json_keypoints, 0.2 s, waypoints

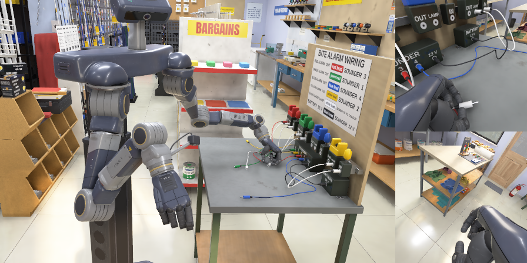R 423 -343 184, 19 18 -97, 70 -71 0, 8, tips 17 30 106, 18 63 108, 7 44 74, -10 40 66, -21 39 60. L 437 508 -2, 3 -50 -87, -100 -6 0, 1, tips 18 -34 106, 19 -56 108, 7 -43 68, -10 -40 61, -21 -40 55. Base. Camera 722 -942 661, -40 85 -33, 90 44 5
{"right": {"points": [400.3, -365.0, 299.6, 412.6, -333.1, 183.7, 432.5, -353.2, 183.7], "thumb": [16.9, 30.2, 105.9], "index": [17.6, 63.5, 107.9], "middle": [6.6, 43.5, 73.6], "ring": [-9.8, 40.3, 65.7], "little": [-21.5, 38.7, 59.8]}, "left": {"points": [433.7, 567.6, 101.5, 427.0, 507.0, -2.4, 447.8, 508.3, -2.4], "thumb": [17.6, -34.0, 106.2], "index": [18.6, -56.3, 107.6], "middle": [6.7, -43.5, 68.3], "ring": [-9.6, -40.1, 61.1], "little": [-20.9, -39.9, 55.4]}, "base": [0.0, 0.0, 0.000]}

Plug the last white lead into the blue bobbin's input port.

{"right": {"points": [400.3, -365.0, 299.6, 412.6, -333.0, 183.7, 432.6, -353.3, 183.7], "thumb": [16.8, 30.5, 105.8], "index": [17.5, 63.2, 107.8], "middle": [6.6, 43.3, 73.4], "ring": [-9.8, 40.2, 65.7], "little": [-20.8, 38.8, 59.1]}, "left": {"points": [434.0, 567.8, 111.4, 427.7, 506.9, 7.7, 447.7, 508.1, 7.7], "thumb": [17.7, -37.0, 105.2], "index": [19.4, -52.8, 105.4], "middle": [6.7, -43.5, 65.3], "ring": [-9.6, -40.1, 58.9], "little": [-20.2, -40.4, 54.3]}}
